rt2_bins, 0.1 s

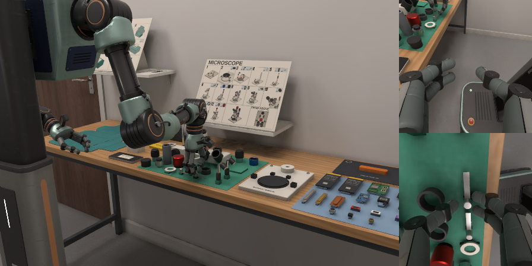R 362 -326 28, 1 1 -100, -99 13 -1, 19, tips 0 -18 145, 12 17 147, -12 17 146. L 216 92 102, 0 -88 -47, -100 0 0, 30, tips 0 24 145, 12 -23 146, -12 -23 146. Base. Camera -751 -976 532, 84 47 -27, 48 -87 -3

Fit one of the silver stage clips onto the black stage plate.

0 128 128 128 128 128 128 234 128 129 128 128 127 128 128 128 128 128 128 128 128 128 128 195 128 128 128 128 128 128 128 128 128 128 128 128
